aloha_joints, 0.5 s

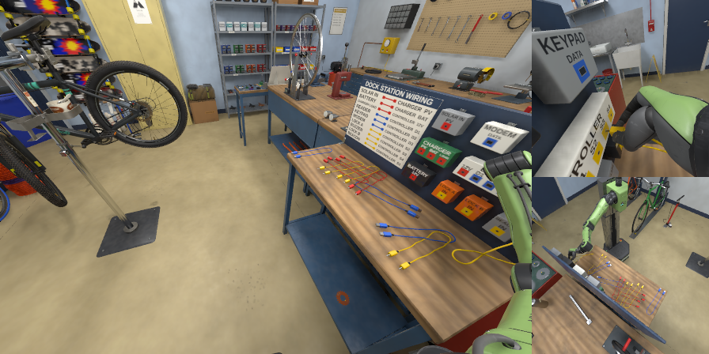R joints 30 69 59 -108 143, 299 -801 218, 8 -70 -71, -100 -9 -3, 1, tips 15 35 123, 16 57 124, 7 45 62, -10 43 56. Torso joints 716. Base. Head -8 39. Camera 135 -12 602, 76 -11 -63, -15 -99 0
[0.527, 1.200, 1.032, -1.885, 2.500, 0.01, 0.015, 0.035, 0.123, 0.016, 0.057, 0.124, 0.007, 0.045, 0.062, -0.010, 0.043, 0.056, 0.716, 0.000, 0.000, 0.000, -0.148, 0.688]

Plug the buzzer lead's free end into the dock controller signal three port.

[0.623, 1.185, 0.939, -1.843, 2.533, 0.00, 0.021, 0.072, 0.104, 0.024, 0.020, 0.101, 0.007, 0.045, 0.062, -0.010, 0.043, 0.056, 0.716, 0.000, 0.000, 0.000, -0.148, 0.688]
